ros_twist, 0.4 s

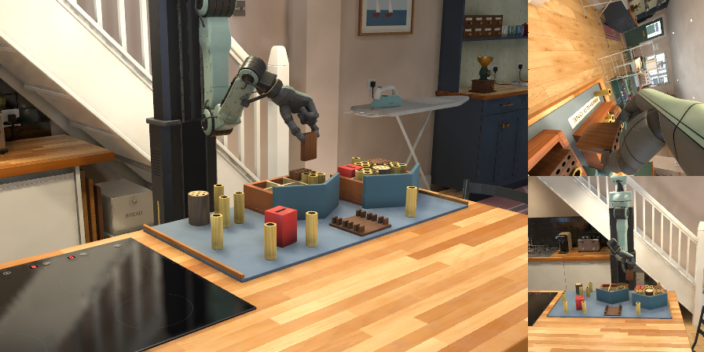R 452 45 1136, 59 3 -81, -4 100 1, 34, tips 20 19 148, 20 92 150, 8 53 80, -13 50 71. Base. Camera 1713 -1405 1494, -69 68 -25, 71 71 0

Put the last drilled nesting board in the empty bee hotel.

twist: {linear: {x: -0.019, y: -0.124, z: -0.006}, angular: {x: -0.01, y: 0.00, z: -0.27}}
gripper: {position: 0.020}
thumb: {thumb_x: 0.000, thumb_y: 0.000, thumb_z: 0.000}
index: {index_x: 0.000, index_y: 0.000, index_z: 0.000}
middle: {middle_x: 0.000, middle_y: 0.000, middle_z: 0.000}
ring: {ring_x: 0.000, ring_y: 0.000, ring_z: 0.000}
cmd_vel: {linear: {x: 0.000, y: 0.000}, angular: {z: 0.000}}
